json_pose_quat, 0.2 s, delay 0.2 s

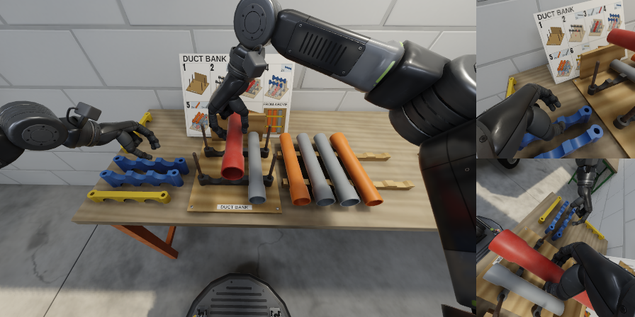R 495 19 181, -1 -28 -96, 1 96 -28, 35, tips 16 21 124, 24 72 125, 6 72 125, -10 43 56, -22 41 51. L 496 271 104, -1 -44 -90, -100 3 0, 29, tips 15 -25 124, 23 -69 126, 6 -69 125, -10 -40 66, -21 -39 60. Base. Head 1 39. Camera 168 3 449, 66 1 -76, 1 -100 0
{"right": {"position": [0.495, 0.019, 0.181], "rotation": [0.004, -0.003, -0.990, 0.141], "gripper": 0.035, "thumb": [0.016, 0.021, 0.124], "index": [0.024, 0.072, 0.125], "middle": [0.006, 0.072, 0.125], "ring": [-0.010, 0.043, 0.056], "little": [-0.022, 0.041, 0.051]}, "left": {"position": [0.496, 0.271, 0.104], "rotation": [0.162, 0.679, -0.699, 0.158], "gripper": 0.029, "thumb": [0.015, -0.025, 0.124], "index": [0.023, -0.069, 0.126], "middle": [0.006, -0.069, 0.125], "ring": [-0.010, -0.040, 0.066], "little": [-0.021, -0.039, 0.060]}, "base": [0.000, 0.000, 0.000], "head": [0.015, 0.675]}

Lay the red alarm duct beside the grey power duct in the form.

{"right": {"position": [0.495, 0.018, 0.113], "rotation": [0.004, 0.001, -0.990, 0.141], "gripper": 0.021, "thumb": [0.018, 0.053, 0.114], "index": [0.022, 0.055, 0.121], "middle": [0.005, 0.055, 0.119], "little": [-0.021, 0.041, 0.051]}, "left": {"rotation": [0.161, 0.679, -0.699, 0.157], "thumb": [0.015, -0.024, 0.124], "middle": [0.006, -0.070, 0.125]}, "head": [0.013, 0.673]}
